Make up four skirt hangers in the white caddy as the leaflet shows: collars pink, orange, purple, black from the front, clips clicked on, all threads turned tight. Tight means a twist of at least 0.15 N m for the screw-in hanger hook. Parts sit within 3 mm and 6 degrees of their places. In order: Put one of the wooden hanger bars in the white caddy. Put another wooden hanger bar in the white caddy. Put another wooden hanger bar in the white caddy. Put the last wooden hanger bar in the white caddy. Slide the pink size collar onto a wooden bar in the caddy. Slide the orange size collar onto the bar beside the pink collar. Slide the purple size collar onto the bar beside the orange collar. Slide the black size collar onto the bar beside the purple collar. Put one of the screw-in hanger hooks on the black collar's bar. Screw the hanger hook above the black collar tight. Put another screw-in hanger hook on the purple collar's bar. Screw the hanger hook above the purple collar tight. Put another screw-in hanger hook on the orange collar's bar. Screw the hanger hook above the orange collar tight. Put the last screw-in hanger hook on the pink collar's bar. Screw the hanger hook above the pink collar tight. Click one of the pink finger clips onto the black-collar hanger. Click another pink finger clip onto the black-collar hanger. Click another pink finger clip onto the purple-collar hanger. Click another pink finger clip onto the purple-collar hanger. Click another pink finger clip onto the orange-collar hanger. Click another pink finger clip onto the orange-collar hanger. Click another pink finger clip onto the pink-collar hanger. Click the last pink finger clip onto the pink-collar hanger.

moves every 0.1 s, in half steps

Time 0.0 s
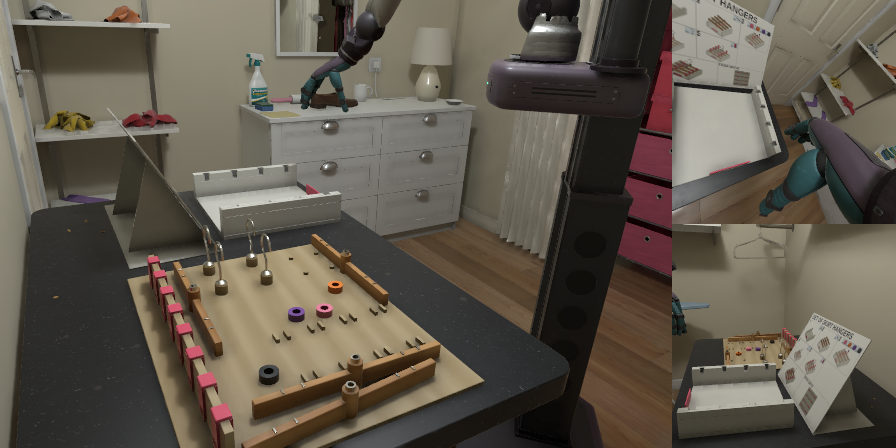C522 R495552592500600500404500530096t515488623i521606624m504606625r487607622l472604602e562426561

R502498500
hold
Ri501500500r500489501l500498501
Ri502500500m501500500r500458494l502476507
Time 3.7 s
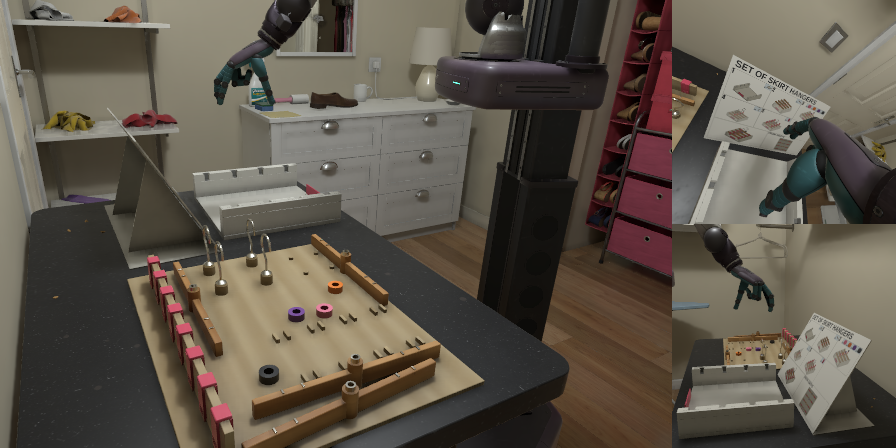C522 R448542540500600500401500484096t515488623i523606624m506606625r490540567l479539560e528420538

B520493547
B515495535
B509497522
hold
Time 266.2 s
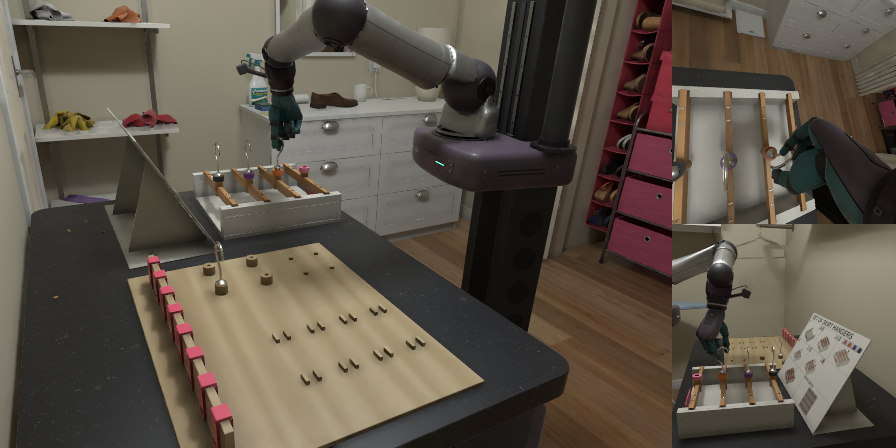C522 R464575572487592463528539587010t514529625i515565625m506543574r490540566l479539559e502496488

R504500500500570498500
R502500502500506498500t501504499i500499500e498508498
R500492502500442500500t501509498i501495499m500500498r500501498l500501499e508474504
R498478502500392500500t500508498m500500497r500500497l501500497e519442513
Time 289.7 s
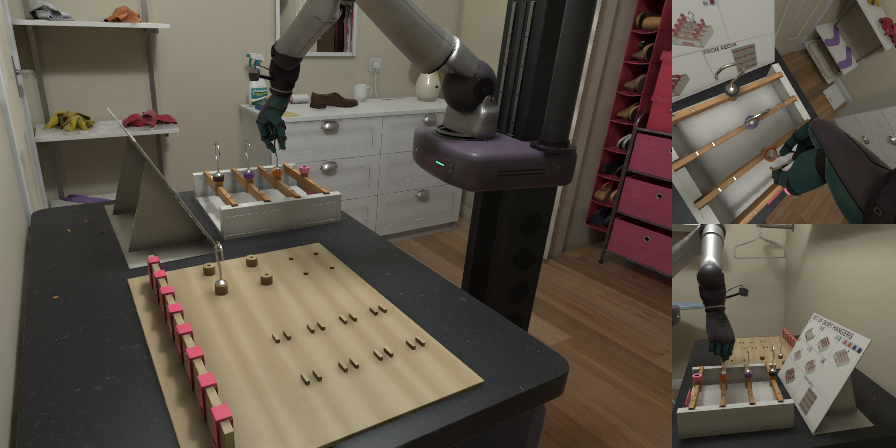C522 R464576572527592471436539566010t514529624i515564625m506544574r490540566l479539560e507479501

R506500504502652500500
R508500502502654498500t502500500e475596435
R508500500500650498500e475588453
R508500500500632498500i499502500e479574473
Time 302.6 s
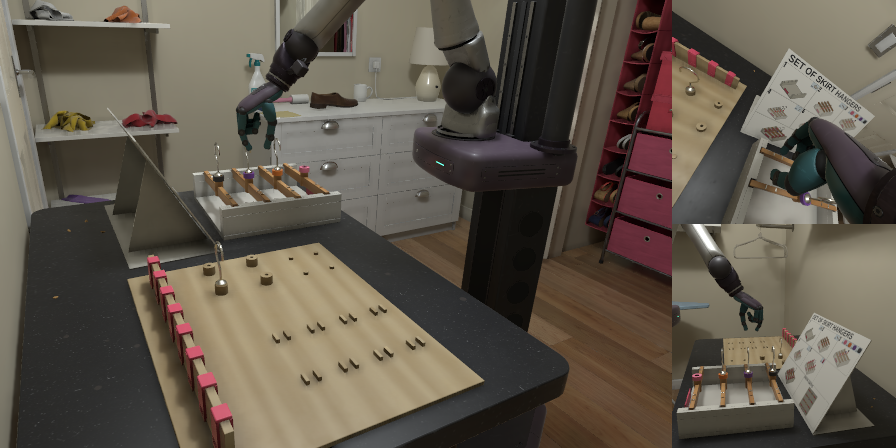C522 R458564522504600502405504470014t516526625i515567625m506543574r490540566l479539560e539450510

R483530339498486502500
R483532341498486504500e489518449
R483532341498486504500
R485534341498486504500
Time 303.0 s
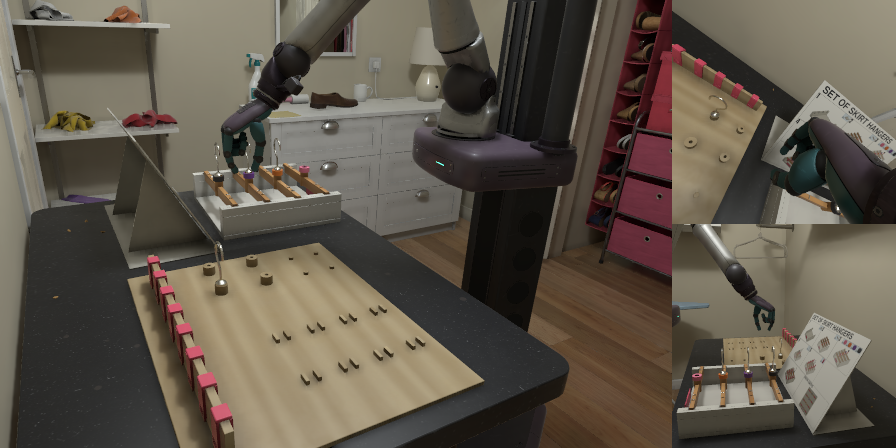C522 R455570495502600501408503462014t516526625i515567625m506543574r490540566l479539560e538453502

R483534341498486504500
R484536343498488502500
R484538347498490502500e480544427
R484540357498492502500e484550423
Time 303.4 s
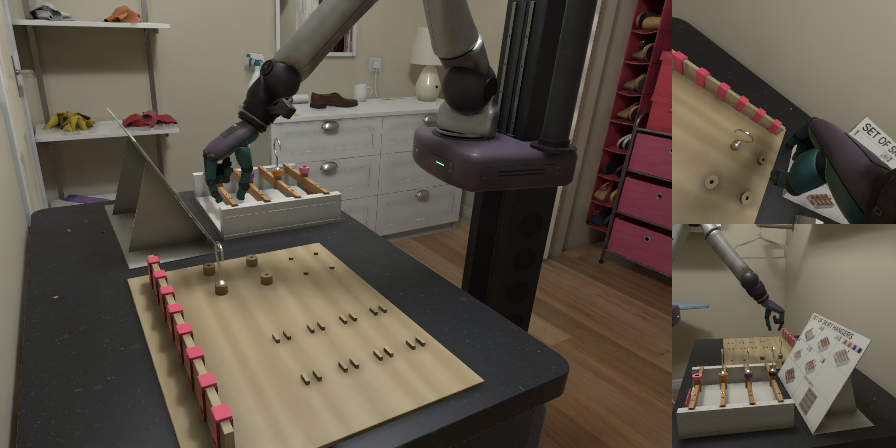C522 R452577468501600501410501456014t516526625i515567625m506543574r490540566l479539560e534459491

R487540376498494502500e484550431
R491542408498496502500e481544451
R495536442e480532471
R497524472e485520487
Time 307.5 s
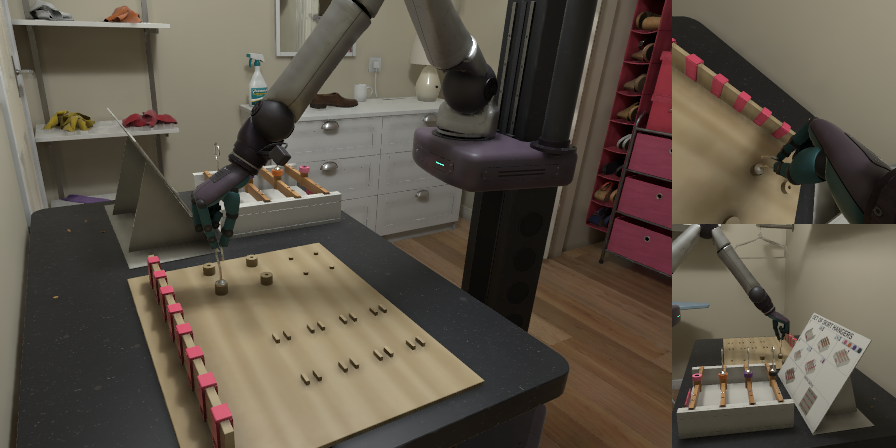C522 R450591453500600500412500453000t515539625i517555626m506543574r490540566l479539560e525470483

Rt501509496i501491496m500500497r500500497l500500497
Rt501510496i501491496l501500497
Rt501510497i502490497m500500497r500500497
Rm500500497r500500497l501501497
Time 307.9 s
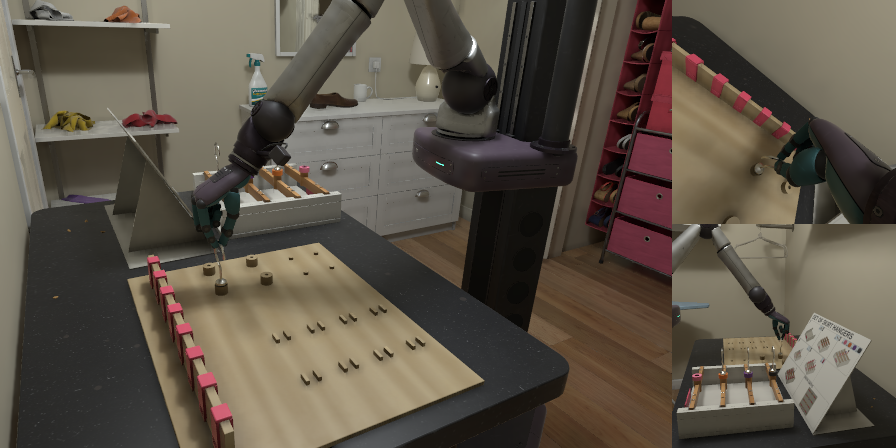C522 R450591453500600500412500453000t515540624i516554625m506543571r490540563l479539557e525470483

Rm500500497
Ri501490496r500498499
hold
hold
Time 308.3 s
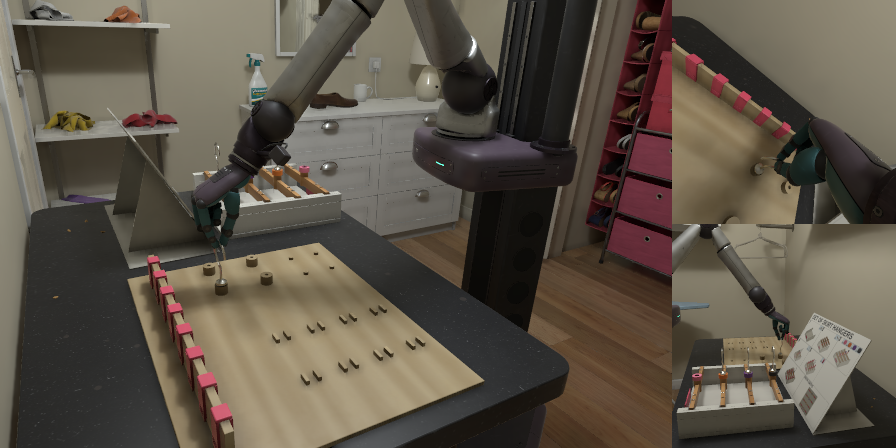C522 R450591453500600500412500453000t515540624i516553625m506543568r490539561l479540555e525470483

Rt502510497r500499501
hold
Rr500499501
hold
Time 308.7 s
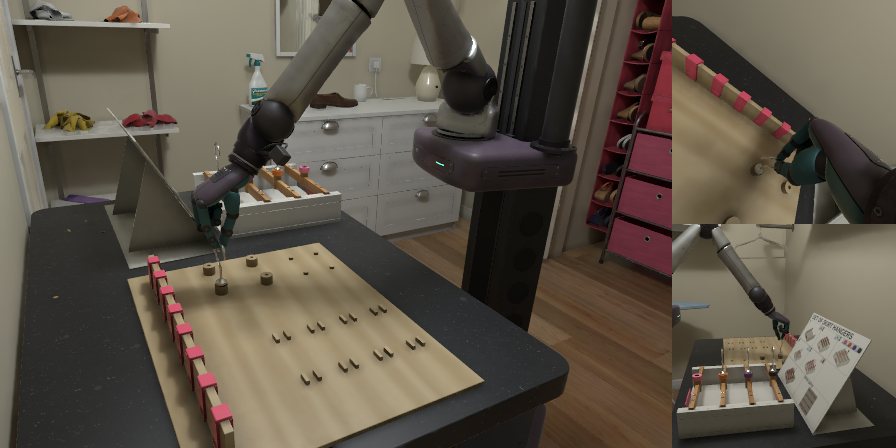C522 R450591453500600500412500453000t515540625i516553625m506543568r490537563l479540555e525470483

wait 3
R500494502
R500488502
R500482502e501488516
R502478502e505488512
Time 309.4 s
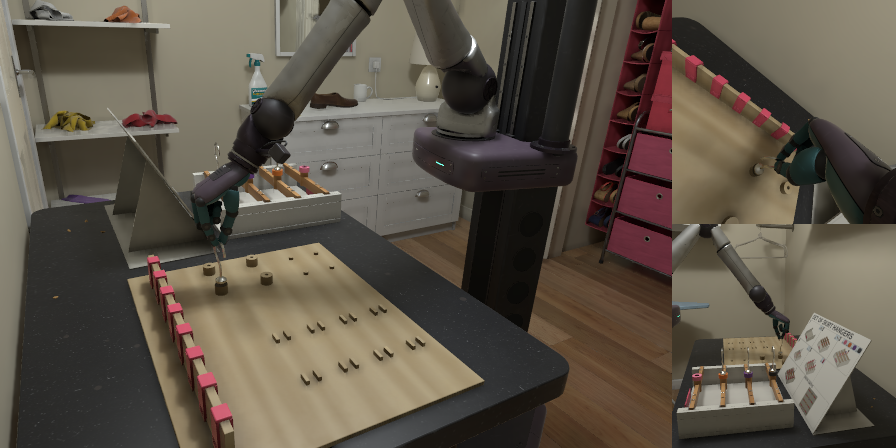C522 R450590453500600500412500453000t515540625i516553625m506543568r490537563l479540555e525469485

R504476502e508488508
R502474502e512488503
R502470504
R502462508
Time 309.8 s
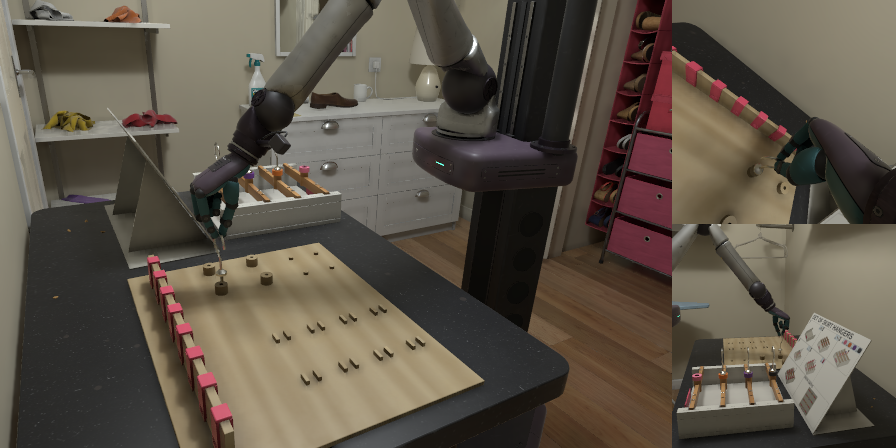C522 R450586453500600500412500453000t515540625i516553625m506543568r490537563l479540555e527467486

R510452530
R517446559500496500500
R525444601500486500500e518446581
R533448632500476500500e514444603
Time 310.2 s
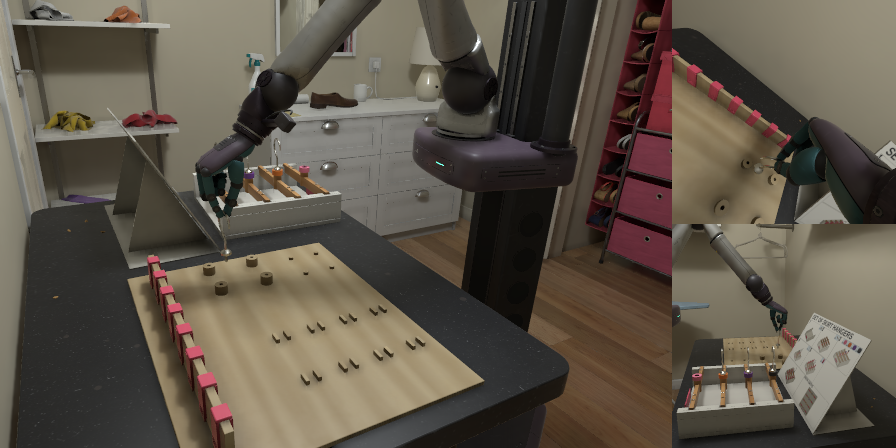C522 R452578460499600500413500451000t515540625i516553625m506543568r490537563l479540555e532460491

R538454652500468500500e516450605
R543460658498462500500e517460593
R543462660500458498500
R543464662500454498500
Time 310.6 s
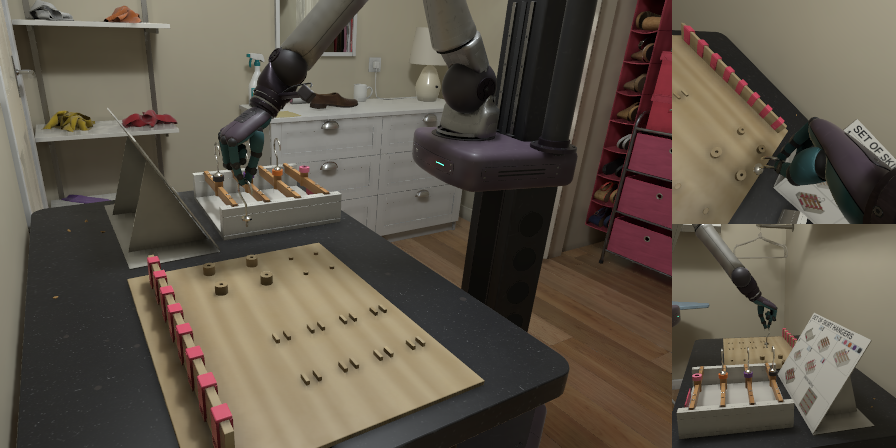C522 R458570486499600500425499434000t515540625i516553625m506543568r490537563l479540555e535452508

R543464664500452498500
R543466666500450500500
R543468666500448500500
R541468664500448498500
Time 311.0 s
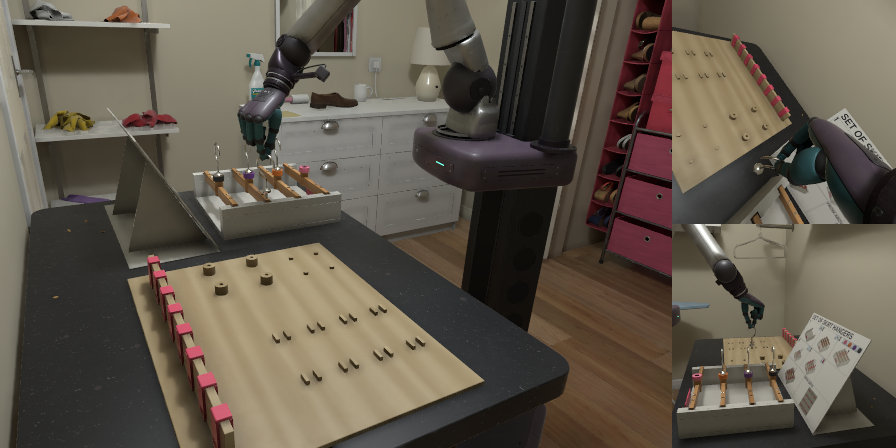C522 R465564513498600500446499416000t515540625i516553625m506543568r490537563l479540555e536450519

R543470664500448498500e467514552
R543472666500448498500e461520552
R543474666500450498500
R543478666500454498500
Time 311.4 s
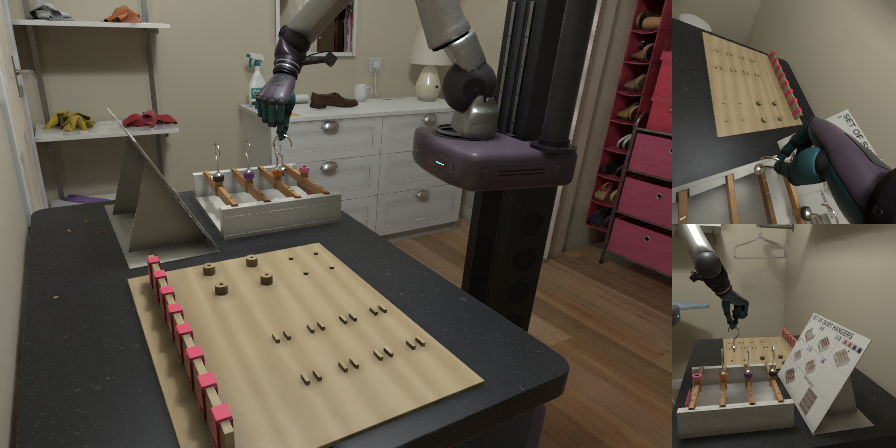C522 R471560541498600499474499404000t515540625i516553625m506543568r490537563l479540555e530453528

R543482668502458498500
R543488666502462498500
R540500656502468498500e458544572
R537512638500474498500e458548570
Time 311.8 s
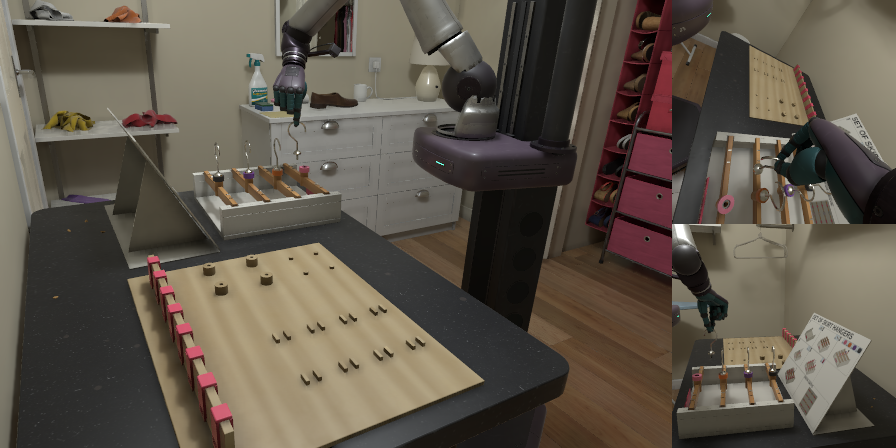C522 R478557568499600500496500400000t515540625i516553625m506543568r490537563l479540555e524458541

R527530601
R519540563
R512534529
hold
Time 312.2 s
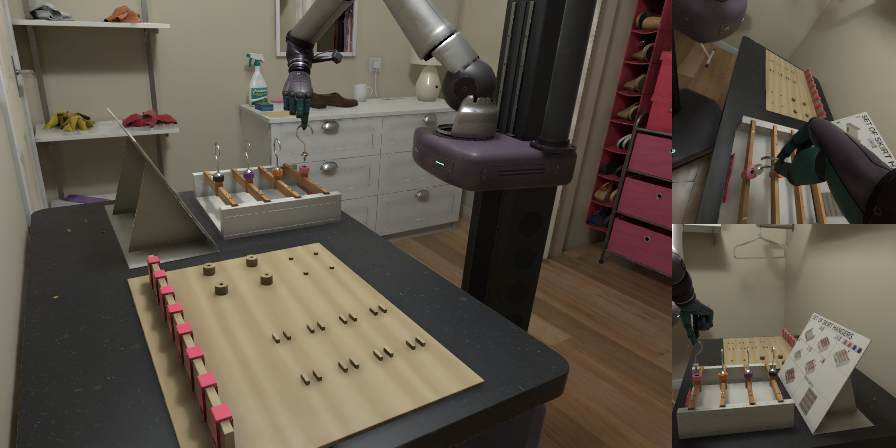C522 R482563582500600499503499400000t515540625i516553625m506543568r490537563l479540555e519465549

hold
hold
hold
hold
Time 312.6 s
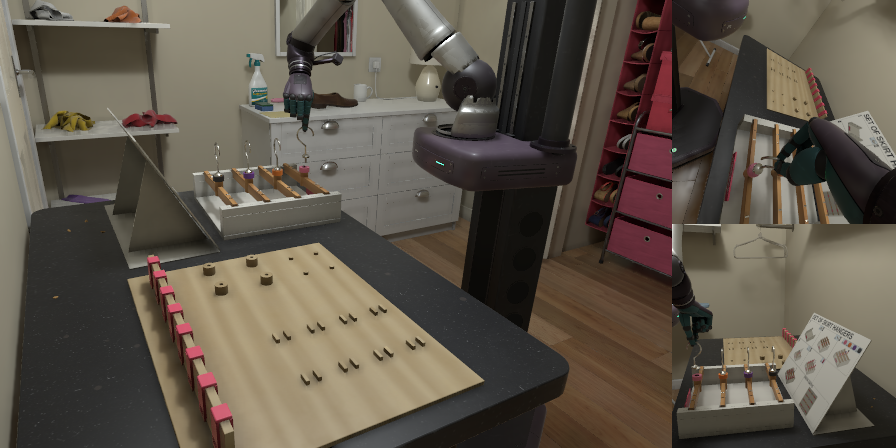C522 R482564582500600499503499400000t515540625i516553625m506543568r490537563l479540555e518465549

R502498496
hold
R502498496
hold
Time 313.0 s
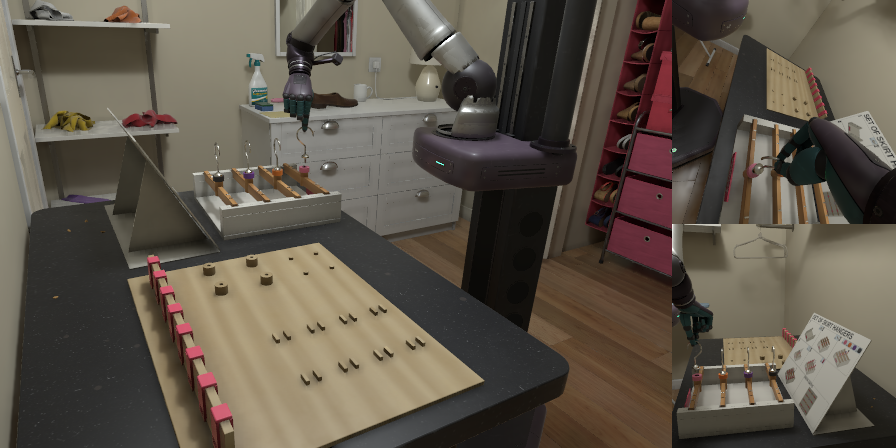C522 R482564582500600500503500400000t515540625i516553625m506543568r490537563l479540555e518465549

hold
hold
hold
hold
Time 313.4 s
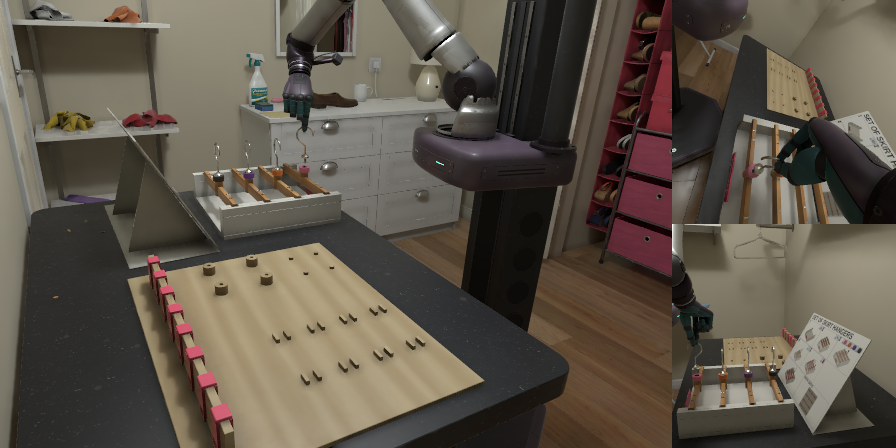C522 R482564582500600500503500400000t515540625i516553625m506543568r490537563l479540555e518465549

R500504498
R500508498
R500512498500498502500
R500514498
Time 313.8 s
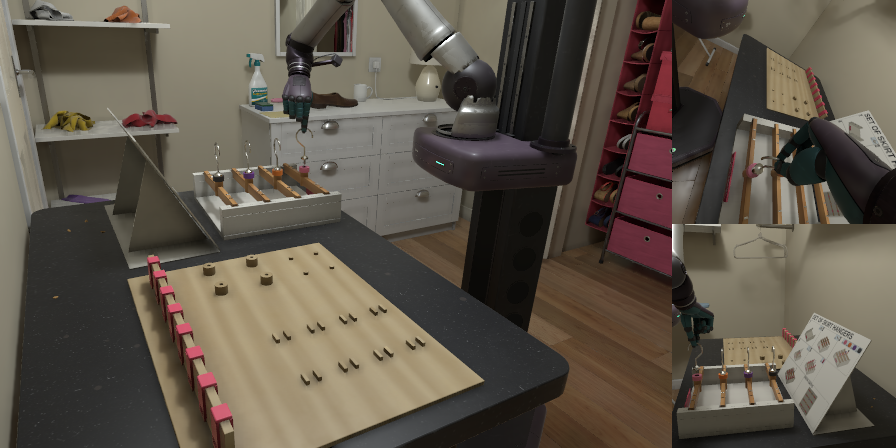C522 R481565582500600500503500400000t515540625i516553625m506543568r490537563l479540555e518466549

R502514498
R502512498500500500500
R504510500
R502508500
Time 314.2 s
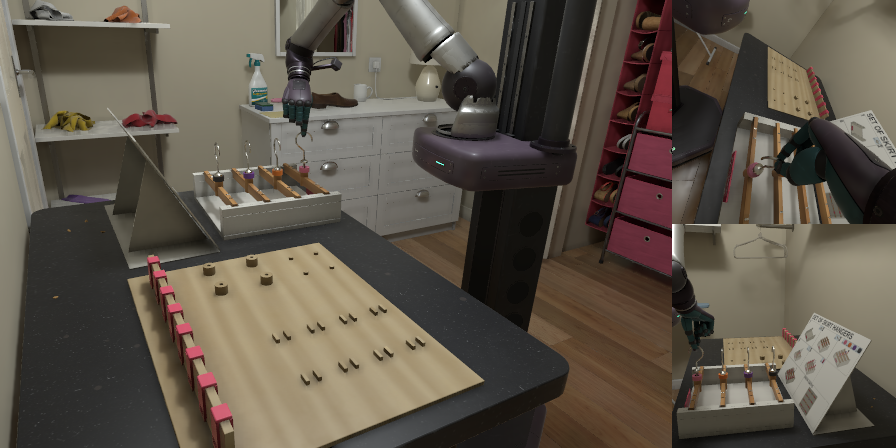C522 R481567581499600499503500400000t515540625i516553625m506543568r490537563l479540555e517466550

R502508500
R502508500
hold
hold
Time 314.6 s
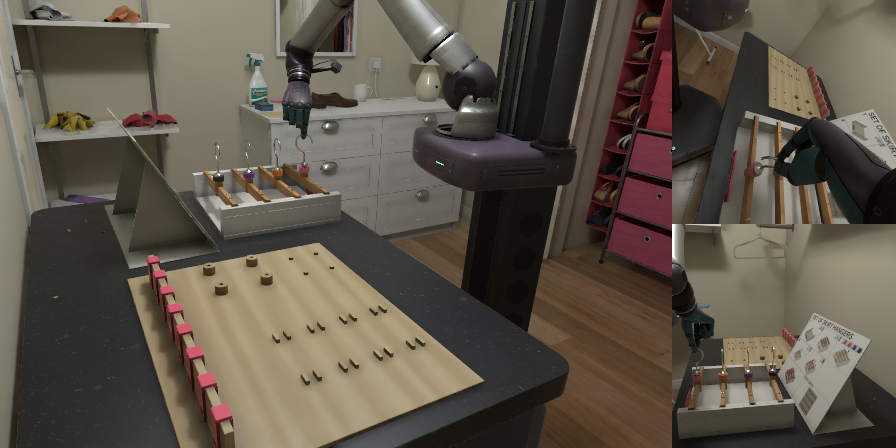C522 R481569582499600500503500400000t515540625i516553625m506543568r490537563l479540555e517467550

hold
Rt501507498i501493498r500499501
Rt500502499i500498499r500499500
Rt500499500i500501500r500501500
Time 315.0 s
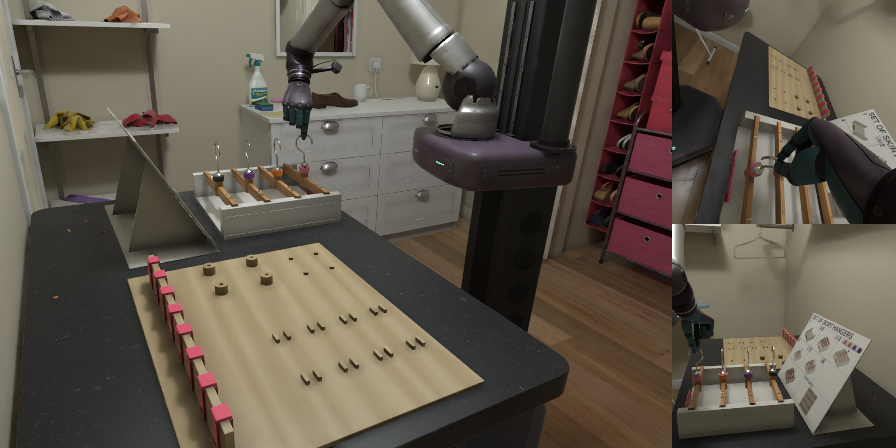C522 R481569582499600500503500400000t515539625i516553626m506543568r491536563l479540555e517467550

Rt500497500i500503500r500501499
Rt500495500i499505500
Rt501489499i499511499m500500502r500501501l500500502
Rt501492500m500500504l499500503
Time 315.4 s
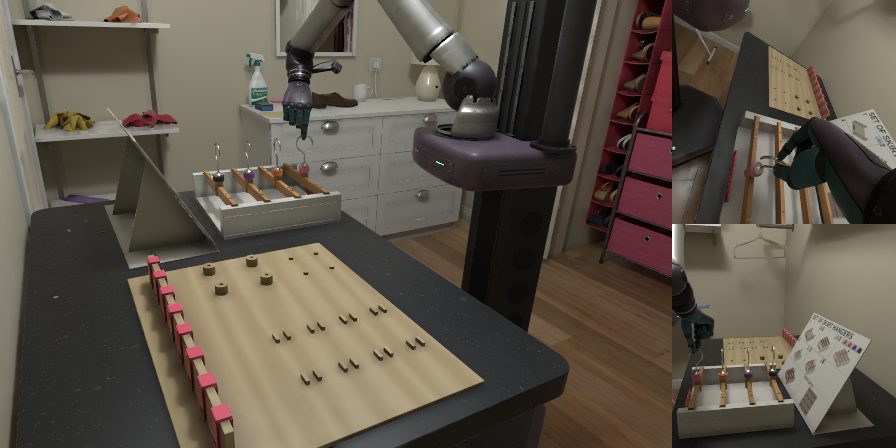C522 R481569582499600500503500400002t515534624i516559625m506543569r491537563l479540555e517467550

Rt500495500i499506500m500500505
Rm500500502r500501501
Rm500501502r500502502l501499502
Rl501499502
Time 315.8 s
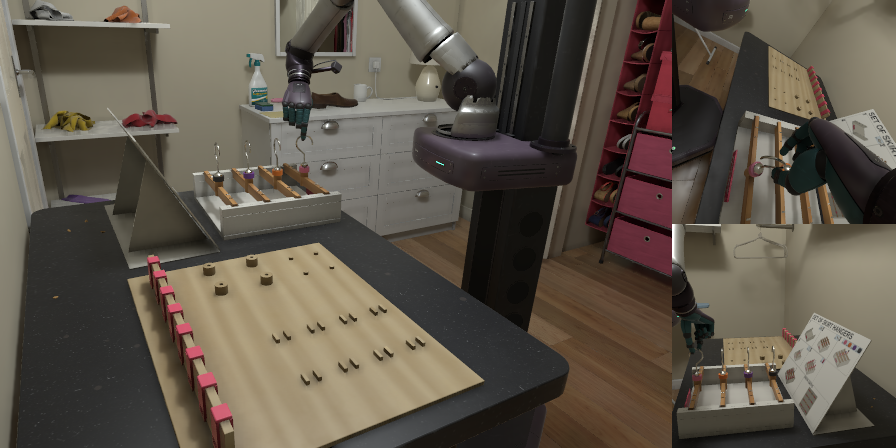C522 R481569582499600500503500400010t515529624i515565625m506543573r491539564l478540558e517467550

R502502498504502500500l500500501
R504504498510506499500m500500501l500500501
R504508498520512499500
R504512498528518499500
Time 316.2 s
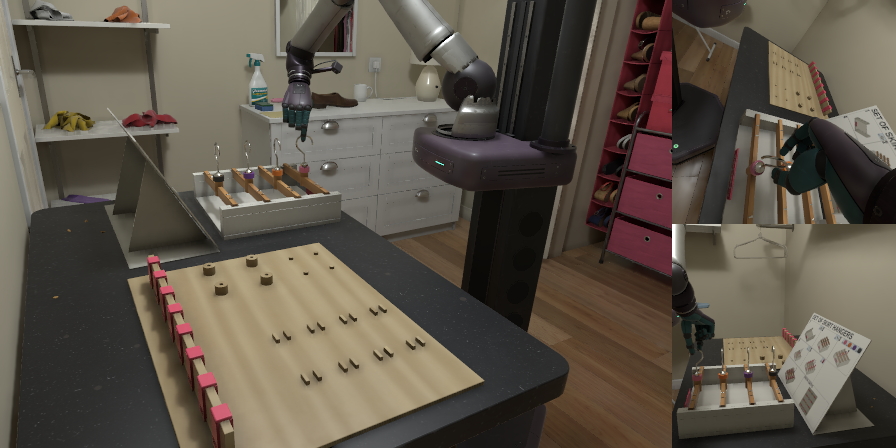C522 R481570582500600504500504400011t515529624i515565625m506544574r491540566l479539559e517466548

R504516496536522496500
R504520494542526496500e506478434
R504520494544526496500
R504520496542530496500
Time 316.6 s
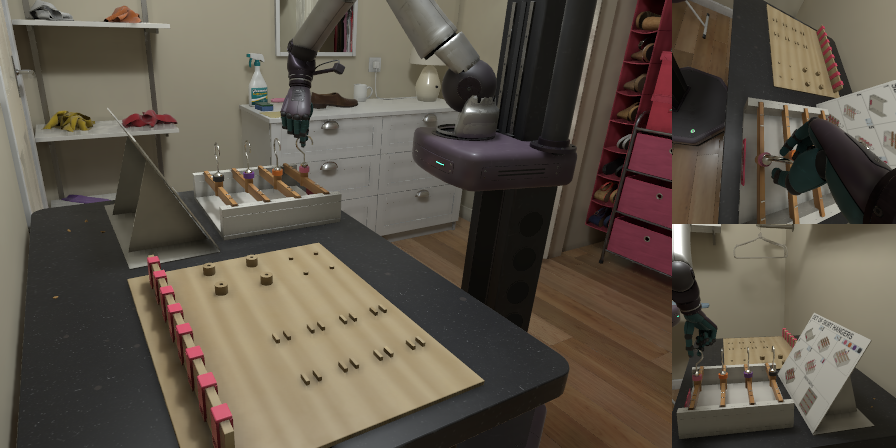C522 R482573582504596526487527404011t515529624i515565625m506543574r491540566l479539560e518462538

R502512498530544494500
R502506500516566497500
R500500500506596500500e497500474
R500500502500622500500
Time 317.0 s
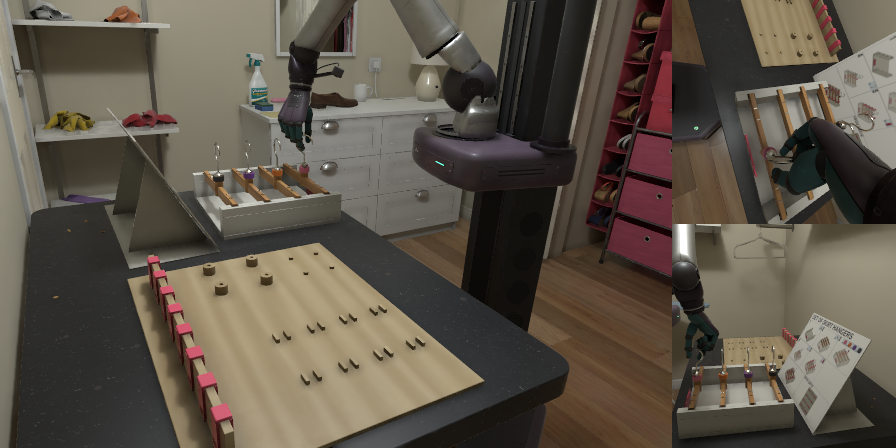C522 R482575582518592535457539419011t515529624i515565625m506543574r491540566l479539560e519461532

R498498502500638500500
R498500504500644500500e492506458
R498498506500646500500
R500500506500648500500e483518439
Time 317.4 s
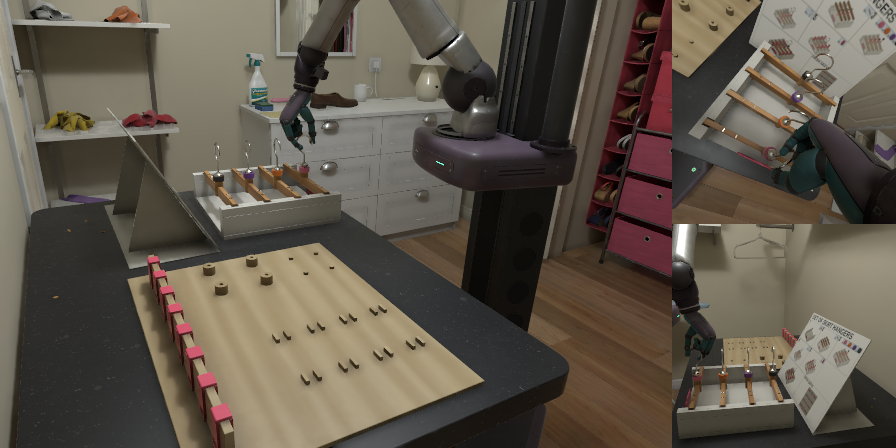C522 R482575582538592510411539476010t514529624i515565625m506543574r491540566l479539560e517462525

R502500506500648500500t501500500
R504498506500648500500e472536419
R504498506500646500500
R504498504502646500500e461564406
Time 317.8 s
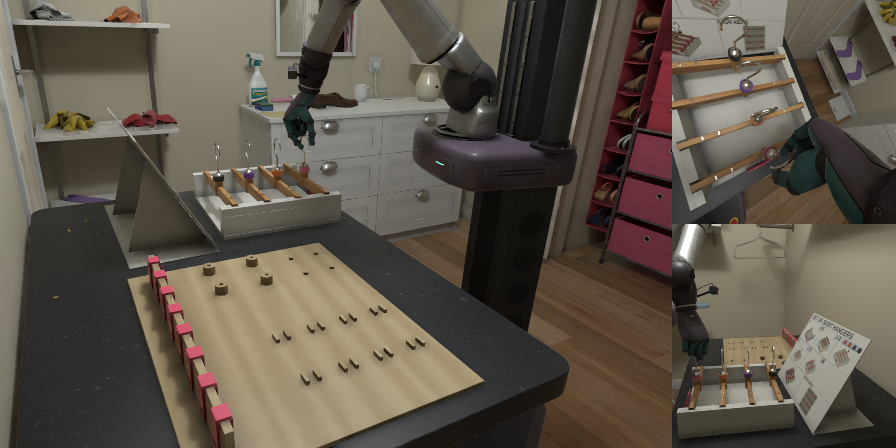C522 R483575581532592477424540552011t514528625i515564625m506543574r491540566l479539560e513467513

R506498504502646500500
R506498504502648500500e457590408
R506500502500648500500i500501501
R506500502500648500500e459602436
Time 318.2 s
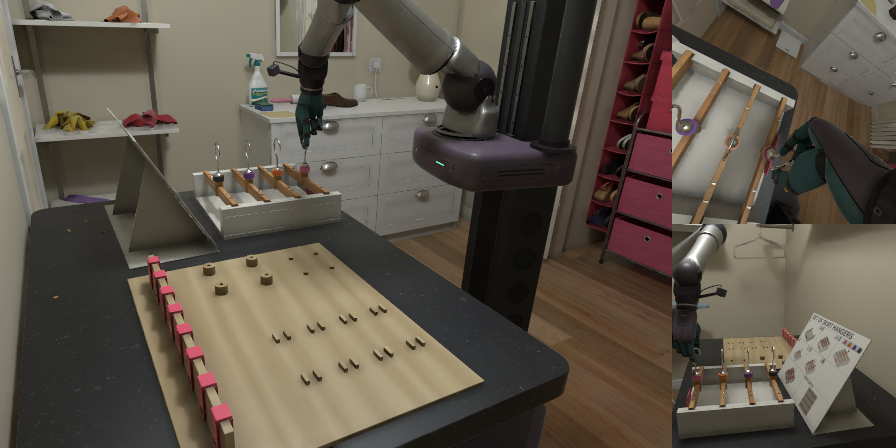C522 R482575581504592461489539591011t514528625i515565625m506543574r491540566l479539560e507480498

R506500500500646500500t502501500
R506500500500646500500e466590468
R506500498500648500500
R506500498498648500500i499500499e470568500
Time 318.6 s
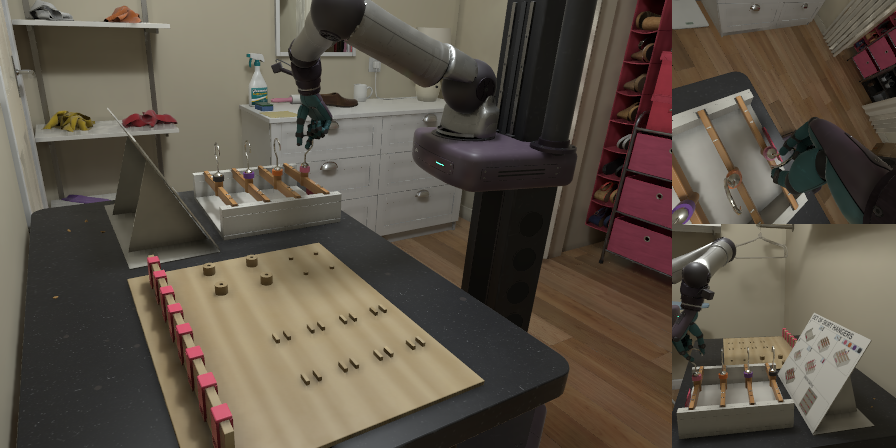C522 R481575581473592471562539568011t516529625i515565626m506544574r491540566l479539560e501495491

R506500498498648500500
R504500498498644500500e475544521
R502500496498628498500t499500500i499500500
R502500496498598498500
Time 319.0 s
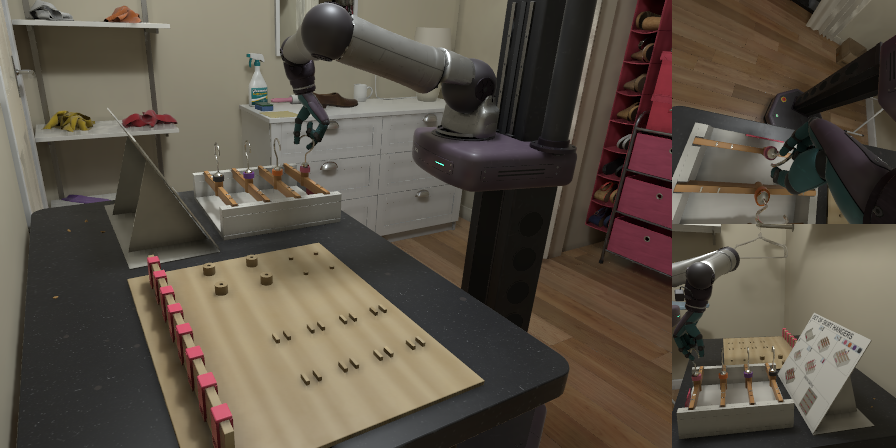C522 R481575582460592501592540500010t516529625i515564625m506544574r491540566l479539560e497503494

R504500498498536500500e493508512
R504496502498474500500i499502500
R504484504500414502500i499503500e513480483
R502470504500376502500e525456479
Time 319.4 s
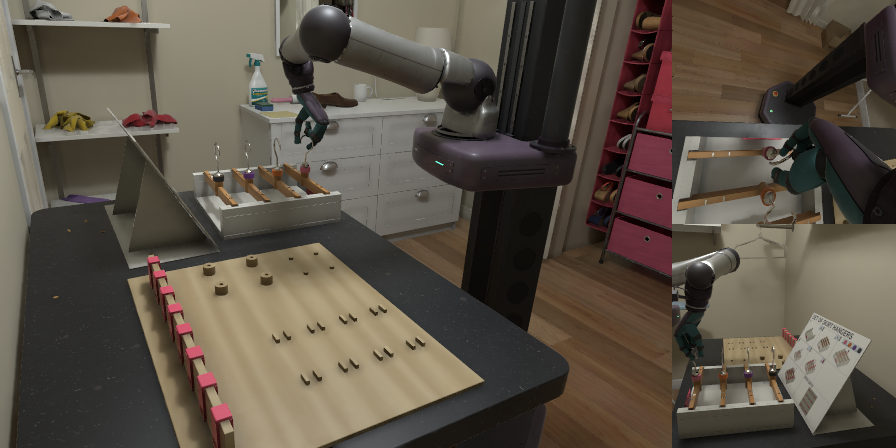C522 R482574582461592500592539499010t515529625i515564625m506544574r491540566l479539560e497503494

R500458506500356502500e533440478
R498454506502350500500i500500501e537426486
R498454506502348500500e542416498
R496456502502348500500i500499500e548406507
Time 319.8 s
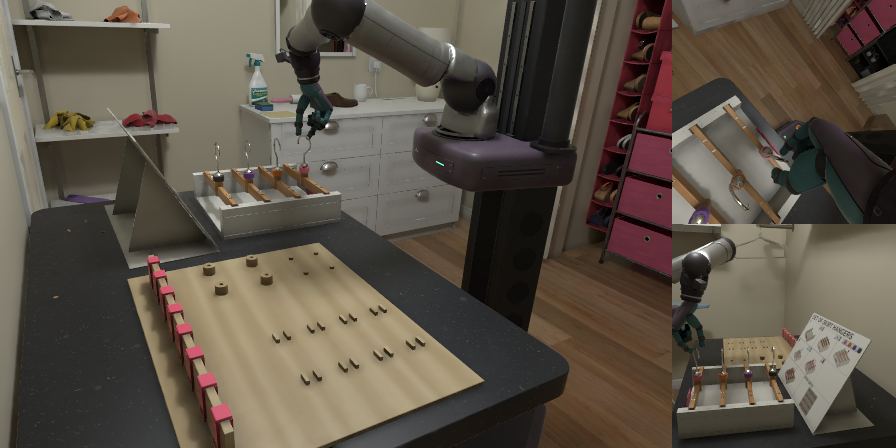C522 R481567581473592470561540568011t515529625i515566626m506544574r491540566l479539560e503491492

R498466502502348500500e553400523
R496476500502348500500e556396539
R498486500502348500500e557398557
R498494500502348502500e558402571
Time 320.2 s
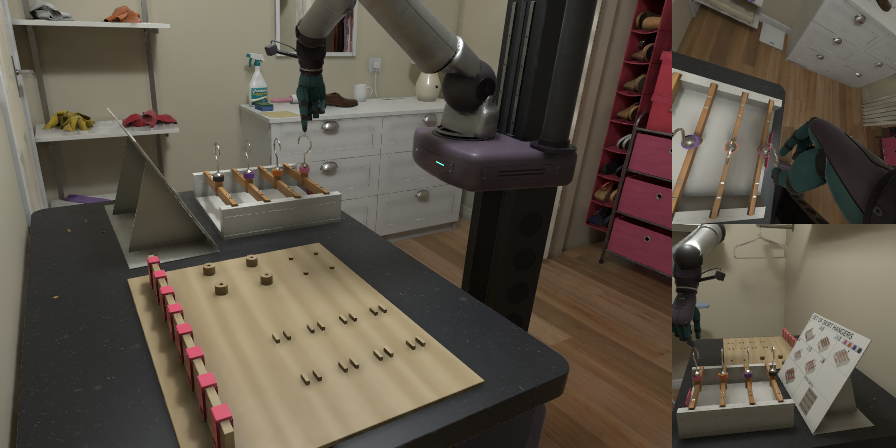C522 R482562581506592460485540590010t515529625i515564625m506544574r491540566l479539560e512474498

R498498498502348502500
R496500498502348502500
R498510496502346502500e543444592
R498524496502350502500e525466589
